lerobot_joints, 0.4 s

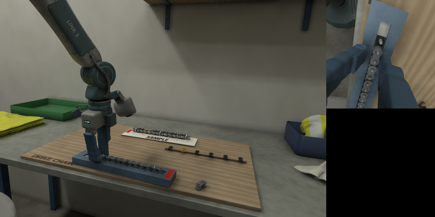R joints 34 13 132 2 33 65, 357 -219 48, 6 -1 -100, 98 -20 6, 26. Torso joints 64. Base. Camera -247 -481 345, 97 13 -22, 14 -99 5
{"j1.pos": 34.5, "j2.pos": 12.6, "j3.pos": 131.6, "j4.pos": 2.1, "j5.pos": 32.7, "j6.pos": 65.4, "grip.pos": 29, "t1.pos": 64.2, "forward.pos": 0.0, "left.pos": 0.0, "turn_left.pos": 0.0}

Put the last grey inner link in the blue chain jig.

{"j1.pos": 34.6, "j2.pos": 12.6, "j3.pos": 131.6, "j4.pos": 2.6, "j5.pos": 32.7, "j6.pos": 65.3, "grip.pos": 35, "t1.pos": 64.2, "forward.pos": 0.0, "left.pos": 0.0, "turn_left.pos": 0.0}
